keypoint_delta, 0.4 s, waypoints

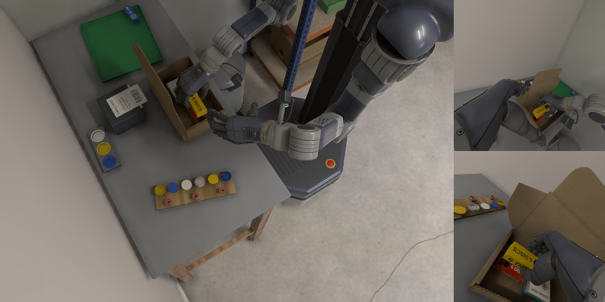R -110 1118 605, -9 99 -5, -85 -10 -51, 31, tips 15 23 124, 21 70 125, 4 70 125, -12 70 121, -28 67 109. L 11 930 474, -21 62 75, 97 4 24, 96, tips 15 12 123, 21 -106 124, 4 -106 125, -13 -107 122, -28 -104 102. Base. Camera 2026, -1 93 36, 100 1 0

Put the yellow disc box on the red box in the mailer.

R499544498490498496515503510t501511498i500494499m499498500r499499500l500501500 L500500500
